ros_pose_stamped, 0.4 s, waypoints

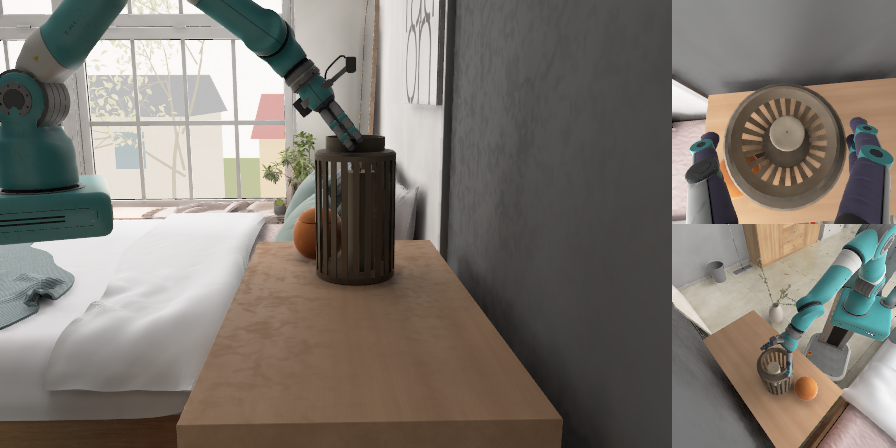R 579 -232 247, 59 -26 -76, -41 -91 0, 106, tips 0 -72 117, 10 70 119, -10 70 119. Camera 148 -1189 320, 37 90 -21, 92 -38 -1
pose: {position: {x: 0.5791, y: -0.2319, z: 0.2470}, orientation: {x: 0.919, y: -0.197, z: 0.335, w: 0.071}}
gripper: {position: 0.1059}
thumb: {thumb_x: 0.0000, thumb_y: -0.0721, thumb_z: 0.1171}
index: {index_x: 0.0097, index_y: 0.0699, index_z: 0.1191}
middle: {middle_x: -0.0097, middle_y: 0.0702, middle_z: 0.1194}

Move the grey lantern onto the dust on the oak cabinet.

pose: {position: {x: 0.5791, y: -0.2313, z: 0.2452}, orientation: {x: 0.916, y: -0.196, z: 0.344, w: 0.072}}
thumb: {thumb_x: 0.0000, thumb_y: -0.0691, thumb_z: 0.1186}
index: {index_x: 0.0097, index_y: 0.0669, index_z: 0.1206}
middle: {middle_x: -0.0097, middle_y: 0.0652, middle_z: 0.1214}
